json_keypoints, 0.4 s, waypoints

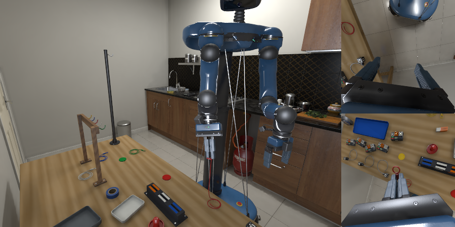R 516 -437 292, 41 -10 -90, -62 -76 -20, 7. L 522 -102 202, 0 0 -100, 0 100 0, 94. Base. Camera 1030 -761 633, -91 29 -28, 30 95 0
{"right": {"points": [466.6, -425.2, 400.1, 524.9, -427.0, 294.3, 507.8, -447.8, 288.8]}, "left": {"points": [521.9, -101.7, 321.7, 521.9, -44.7, 201.7, 522.0, -158.7, 201.7]}, "base": [0.0, 0.0, 0.000]}

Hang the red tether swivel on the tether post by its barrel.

{"right": {"points": [497.5, -464.8, 522.3, 577.7, -468.5, 432.6, 567.3, -484.6, 426.2]}, "left": {"points": [522.1, -101.9, 321.5, 522.0, -44.9, 201.5, 522.2, -158.9, 201.5]}, "base": [0.1, 0.1, 0.000]}
